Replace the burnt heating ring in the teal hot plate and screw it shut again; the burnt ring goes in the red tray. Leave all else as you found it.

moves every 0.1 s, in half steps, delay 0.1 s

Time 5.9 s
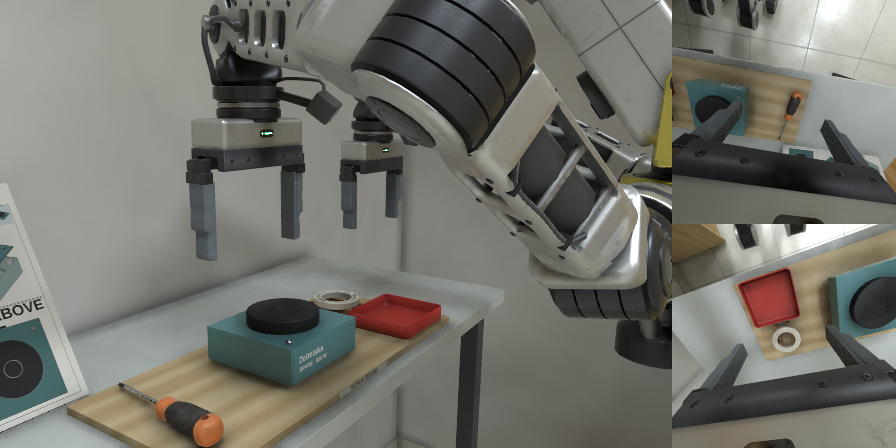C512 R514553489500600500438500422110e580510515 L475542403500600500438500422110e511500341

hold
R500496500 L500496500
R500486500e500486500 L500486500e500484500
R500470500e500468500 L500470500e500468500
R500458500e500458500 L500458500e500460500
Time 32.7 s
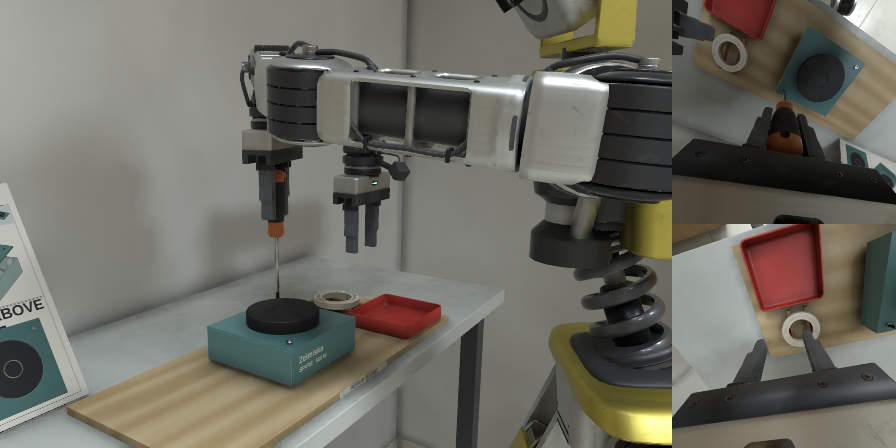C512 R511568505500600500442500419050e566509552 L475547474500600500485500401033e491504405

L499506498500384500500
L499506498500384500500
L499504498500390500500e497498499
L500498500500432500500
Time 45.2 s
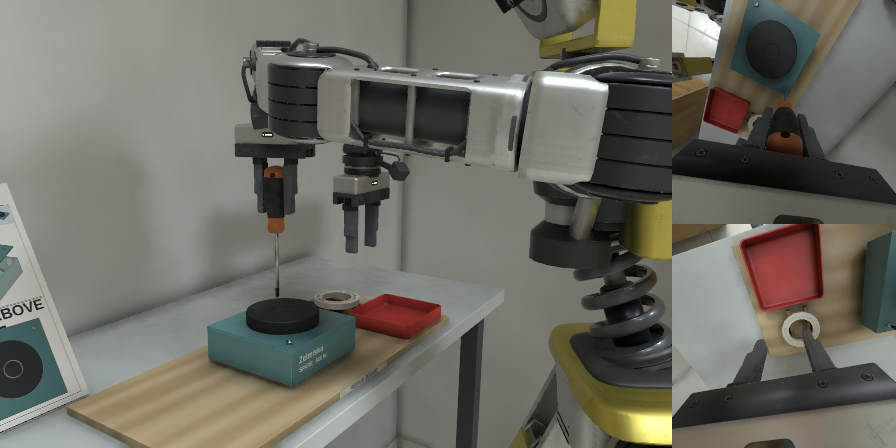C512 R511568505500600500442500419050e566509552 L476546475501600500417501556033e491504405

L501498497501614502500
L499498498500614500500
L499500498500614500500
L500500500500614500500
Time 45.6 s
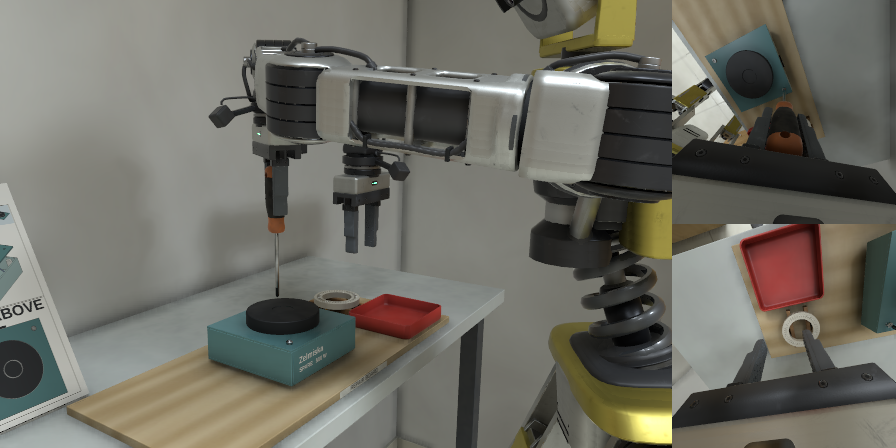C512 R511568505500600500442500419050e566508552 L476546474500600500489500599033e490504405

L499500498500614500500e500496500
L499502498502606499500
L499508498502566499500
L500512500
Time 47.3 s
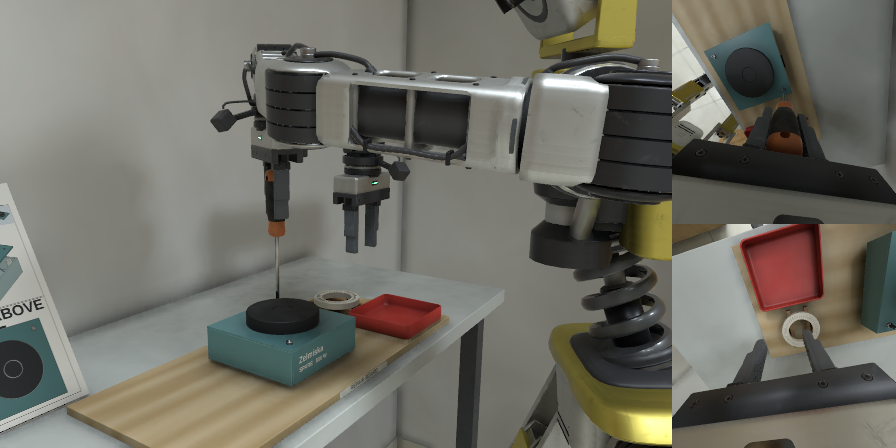C512 R511568505500600500442500419050e566508552 L476547474500600500444500583033e490505405

L497506502499384498500
L497506502499382498500e502500503
L498506501500382500500
L498506501498384501500
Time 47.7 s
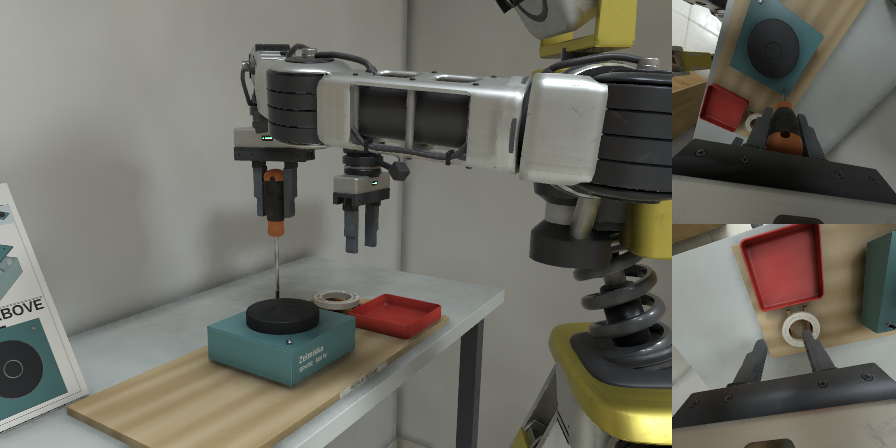C512 R511568505500600500442500419050e566509552 L476547475500600500401500510033e491505405

L498506501500384500500
L498506501500384500500e499500498
L497506499500384500500
L497506499500382500500
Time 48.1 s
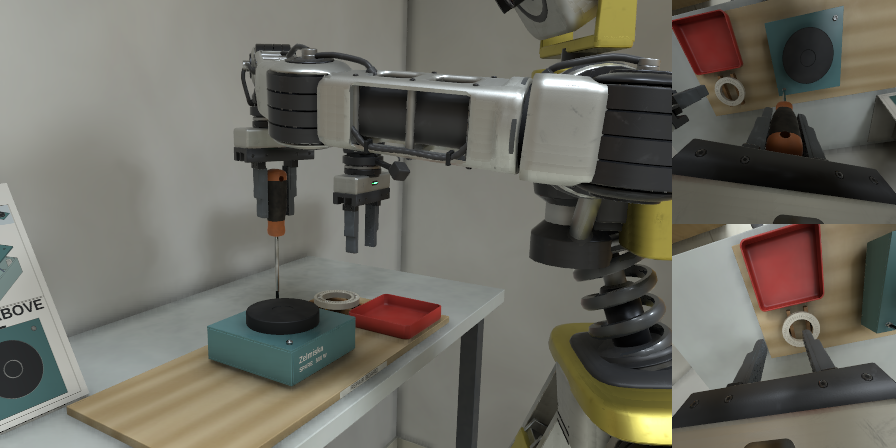C512 R511567505500600500442500419050e566509552 L476547475500600500428500431033e491505405

L497506499500382500500
L497506499500384500500e498500501
L497506499500384500500
L499506498500384500500
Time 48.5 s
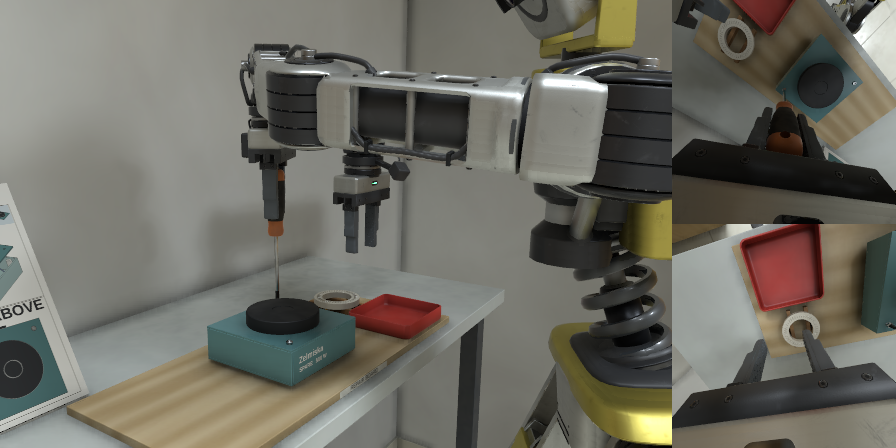C512 R511568505500600500442500419050e566509552 L475547474500600500506500400033e491505405

L499506498500384500500
L500504500500392500500e498498501
L500498500500432500500
L500492500500482500500
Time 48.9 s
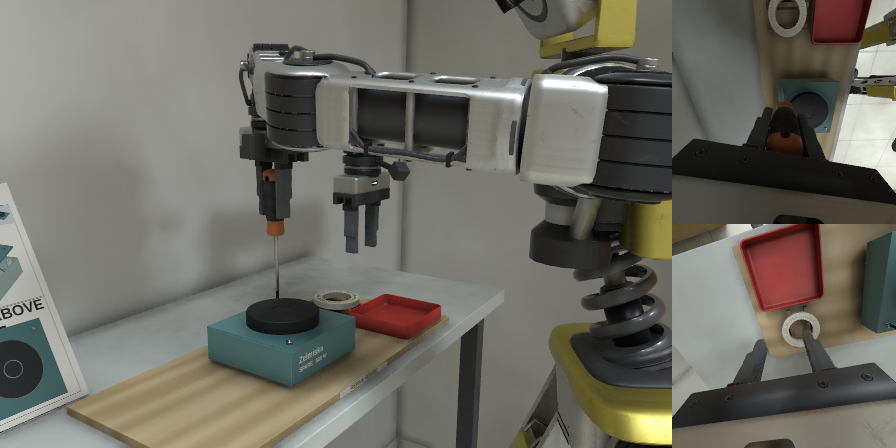C512 R511568505500600500442500419050e566509552 L475547474500600500576500434033e490505405

L498490501500542500500
L499494503500590500500
L499498503500610500500
L501500502500614500500e502496499
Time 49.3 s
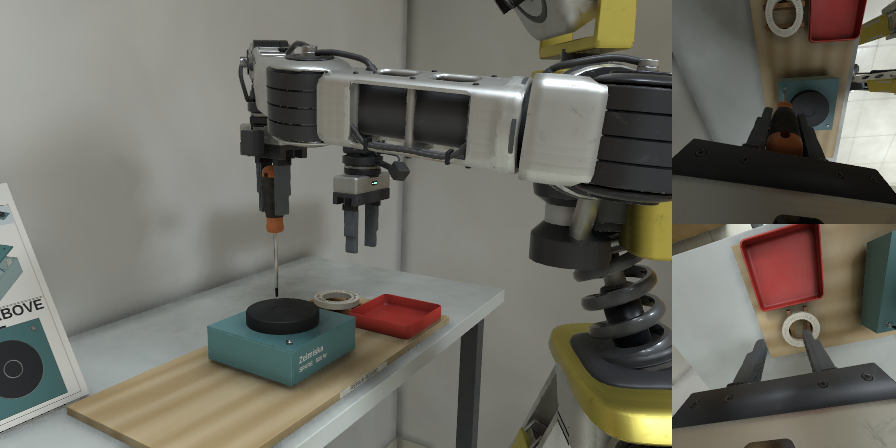C512 R511568505500600500442500419050e566509552 L475546474500600500543500410033e491505406

L501500502500614500500
L501500502502614499500
L501500502502614499500
L500500500501614502500e499496498
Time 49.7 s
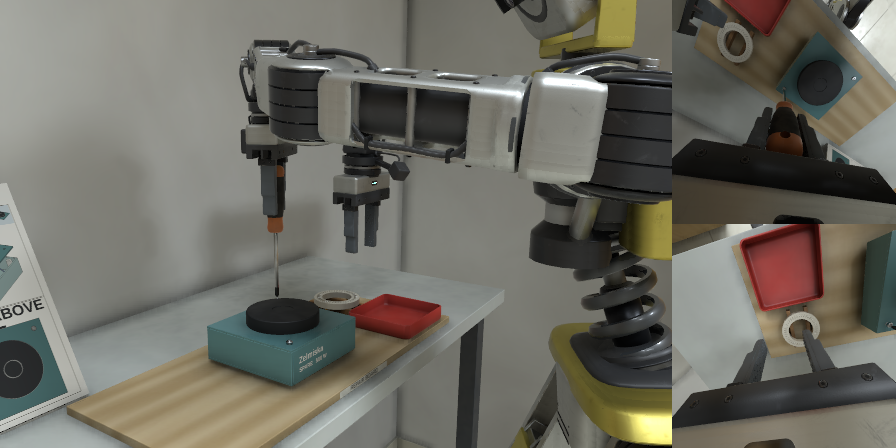C512 R511568505500600500442500419050e566509552 L475546475501600500459500409033e491505406

L503500501501614502500
L503498501500614500500
L502500499500614500500
L502500499500614500500e500496496
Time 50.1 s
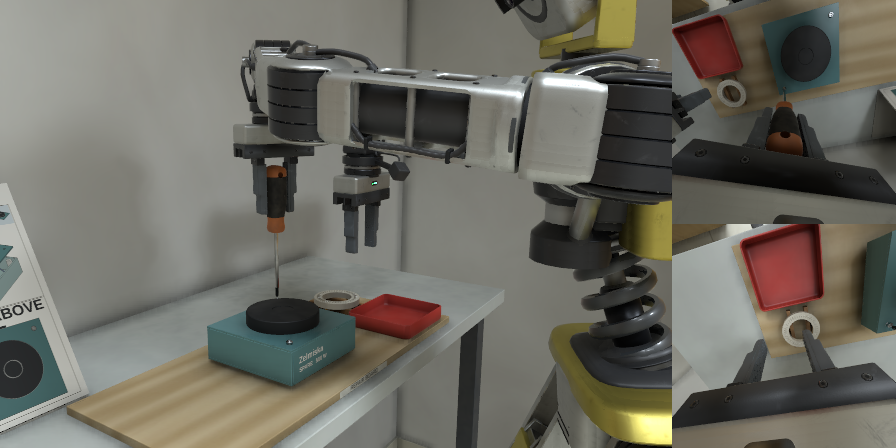C512 R511568505500600500442500419050e566509552 L476546475500600500404500473033e491505406

L502500499500614500500
L502498499500614500500
L502500499500614500500
L500500500500614500500e501496497
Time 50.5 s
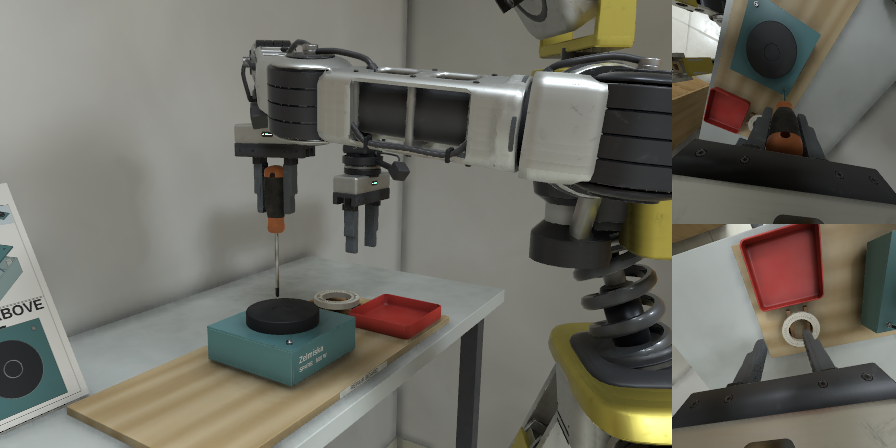C512 R511568505500600500442500419050e566509552 L476546475500600500417500556033e491505405

L500500500500614500500
L499500498502612499500
L501500497502614499500
L499498498501614502500e498496494
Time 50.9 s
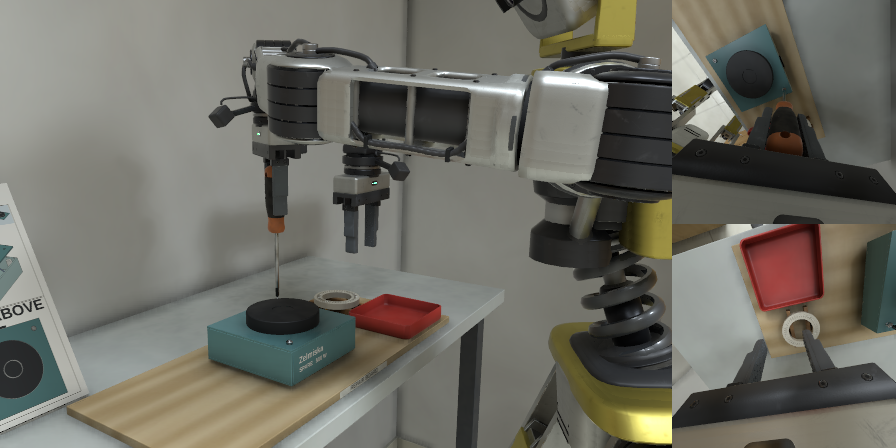C512 R511568505500600500442500419050e566508552 L476546474500600500489500599033e490505405

L499500498501614502500
L499502498500606500500
L499506498500566500500
L500510500
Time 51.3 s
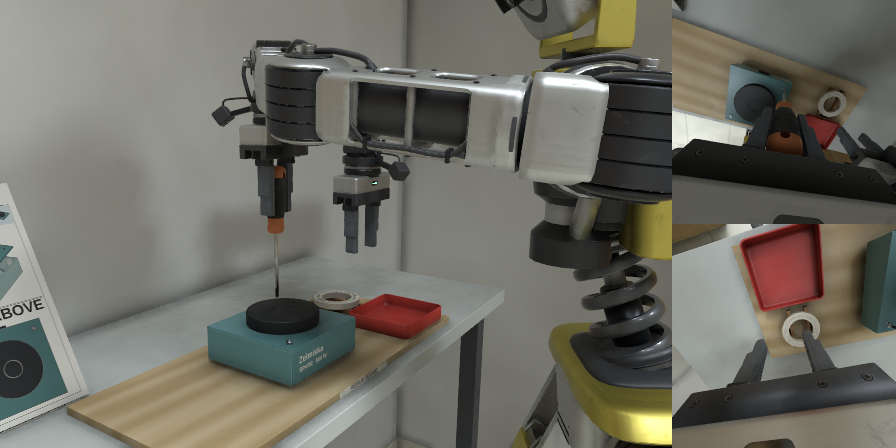C512 R511568505500600500442500419050e566509552 L476546474500600500563500577033e490505405

hold
L500502500500500500500
hold
hold
L500502500500452500500
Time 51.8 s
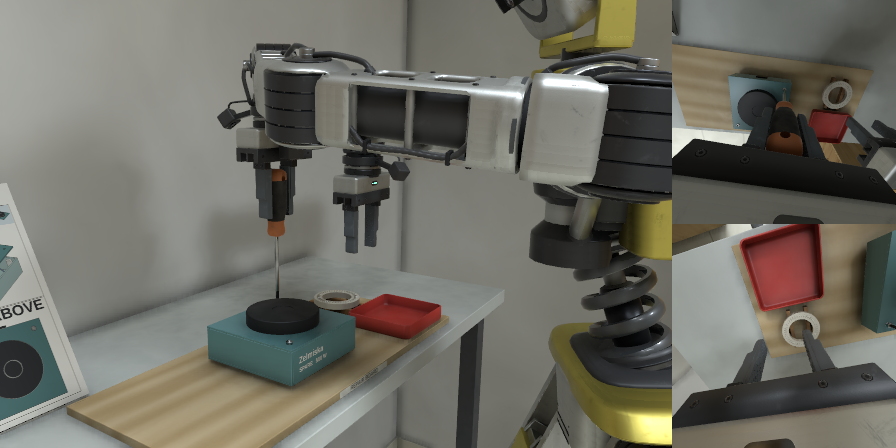C512 R511568505500600500442500419050e566509552 L476547474500600500567500574033e490505404

L500502500500402500500e499496503
L499502503500386500500
L499502503500386500500
L499502503500386500500
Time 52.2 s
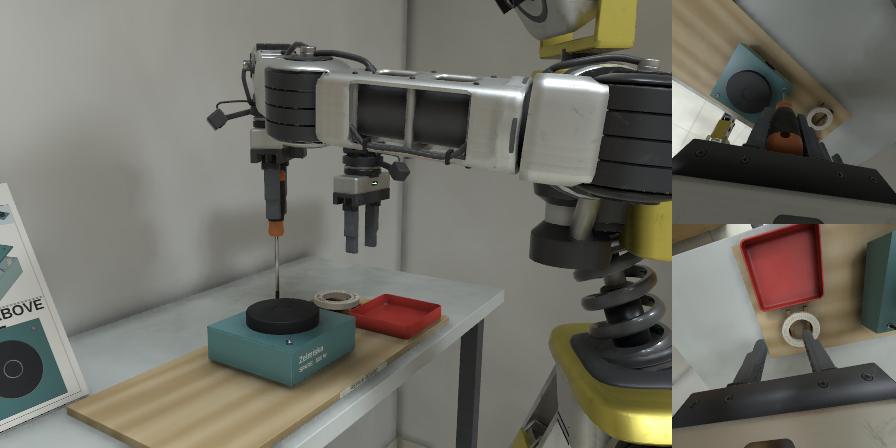C512 R511568505500600500442500419050e566509552 L476547474500600500494500600033e490505405

L499502503500386500500e500498504
L499502503500386500500
L499502503500384500500
L498502501500384500500e499500503
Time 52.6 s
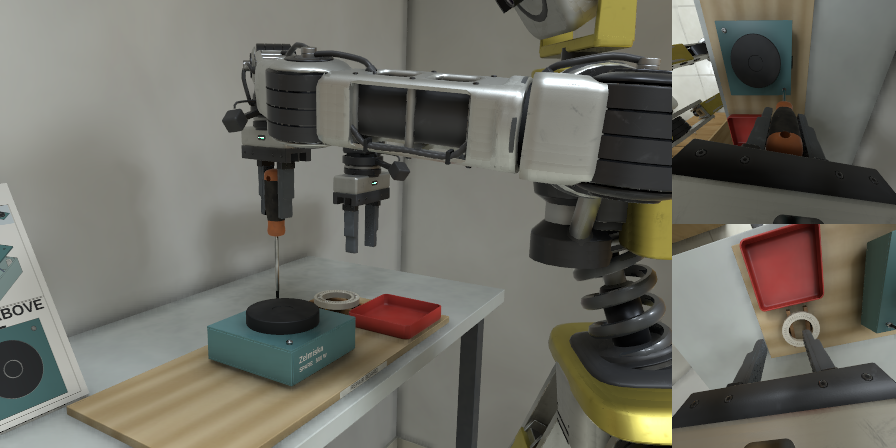C512 R511568505500600500442500419050e566509552 L476547475500600500419500559033e490505405

L498502501500386500500
L498502501500386500500
L498502501500386500500e500498500
L498502501500386500500
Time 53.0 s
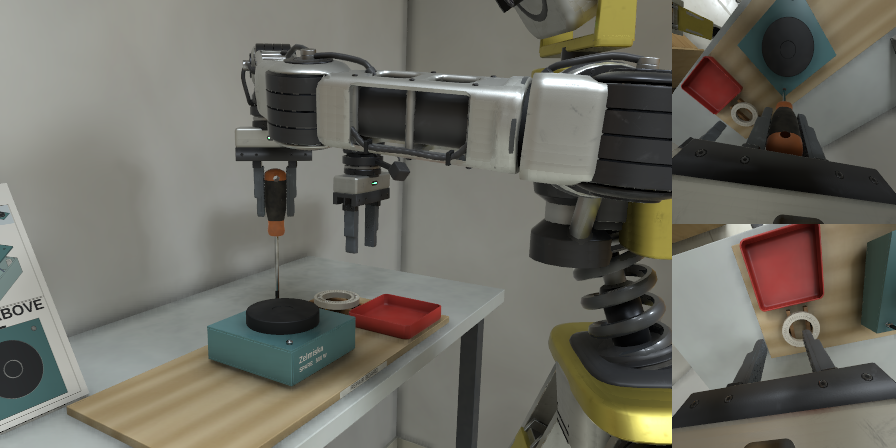C512 R511568505500600500442500419050e566509552 L476547475500600500403500476033e491505405

L498502501500386500500
L497502499500386500500
L497502499500386500500e499498498
L497502499500386500500
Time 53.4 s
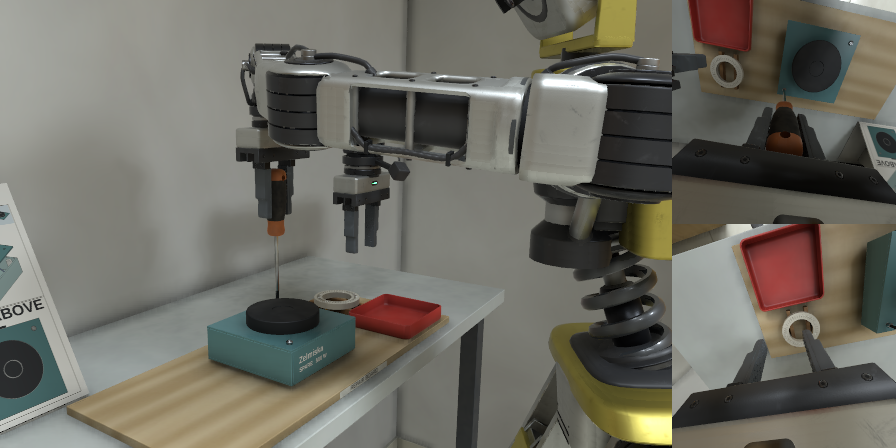C512 R511568505500600500442500419050e566509552 L475547475500600500455500410033e491505405

L497502499500384500500
L499502498500384500500
L499502498500386500500
L500502500498386501500e501498497
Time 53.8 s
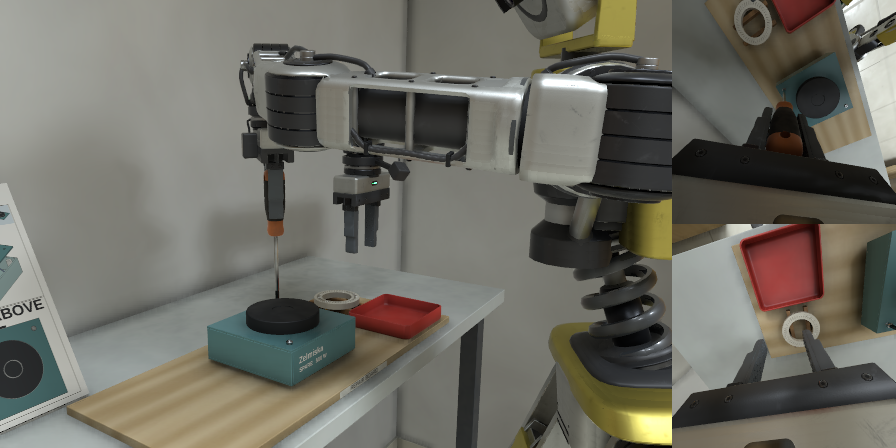C512 R511568505500600500442500419050e566509552 L475547474500600500540500408033e490506405

L500502500498386501500
L502502499500386500500
L501500497500394500500
L499494498500434500500
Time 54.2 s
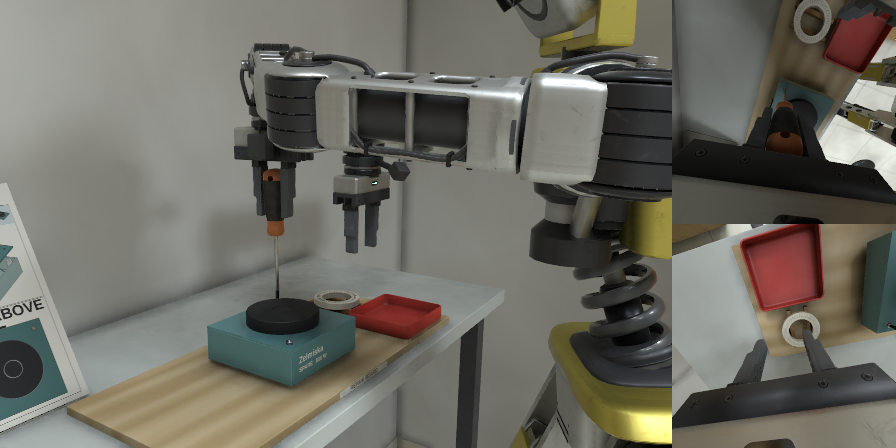C512 R511568505500600500442500419050e566508552 L475547474500600500595500470033e490506405

L500484500500480500500e502486499
L501480497500518500500e501482497
L501484494500544500500e499478491
L501482490500570500500e497476485
